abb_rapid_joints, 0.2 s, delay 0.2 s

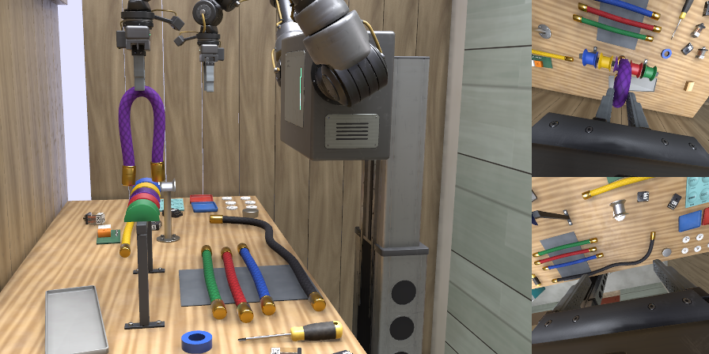R joints 3 140 15 138 -55 42 157, 307 -386 1264, 0 0 -100, 0 -100 0, 110. L joints 149 -1 -135 98 -36 53 -168, 483 51 1281, 0 0 -100, -1 100 0, 23. Torso joints 825. Base. Camera 419 1369 1317, -16 -97 -18, -99 16 1
T_ROB_R: MoveAbsJ [3.5,139.8,14.8,138.2,-55.3,42.4,157.3], vmax, fine, tool0;
T_ROB_R: g_MoveTo 110.0;
T_ROB_L: MoveAbsJ [149.2,-1.3,-134.8,97.6,-35.8,53.2,-168.3], vmax, fine, tool0;
T_ROB_L: g_MoveTo 23.3;
Set_torso [825.3];
Set_base [0.0,0.0,0.0];

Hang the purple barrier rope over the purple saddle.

T_ROB_R: MoveAbsJ [3.5,139.8,14.7,138.2,-55.3,42.4,157.3], vmax, fine, tool0;
T_ROB_L: MoveAbsJ [142.7,-1.4,-134.7,102.9,-34.5,42.6,-165.2], vmax, fine, tool0;
T_ROB_L: g_MoveTo 0.3;
